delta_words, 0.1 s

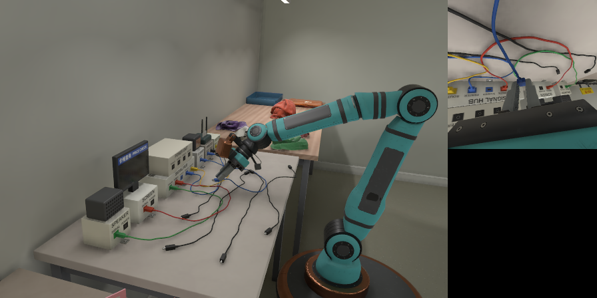R 4 519 1233, -67 71 -23, 32 -1 -95, 15. Camera 602, 1 31 95, 100 -4 0

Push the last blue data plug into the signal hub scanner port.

R left 33 down 7 away 31 cw 12 close 15
